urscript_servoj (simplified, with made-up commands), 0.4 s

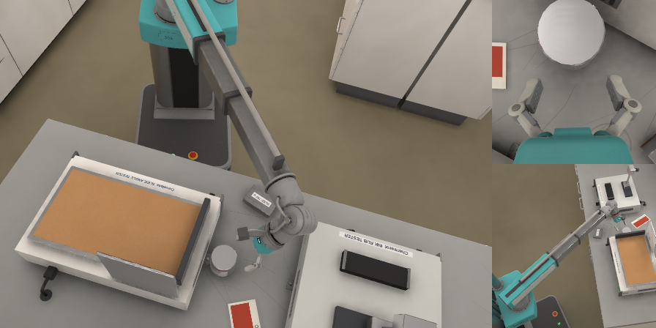R joints -20 196 245 -38 -95 96, 941 197 49, 13 -61 -78, -98 -22 1, 70. Torso joints 602. Camera 1264 95 1010, -52 11 -85, 5 99 10
servoj([-0.3501, 0.196, 0.245, -0.6682, -1.6565, 1.6696])
rq_move(1)
set_torso([0.602])

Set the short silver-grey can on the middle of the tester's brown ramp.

servoj([-0.3525, 0.196, 0.245, -0.6831, -1.6600, 1.6703])
set_torso([0.579])
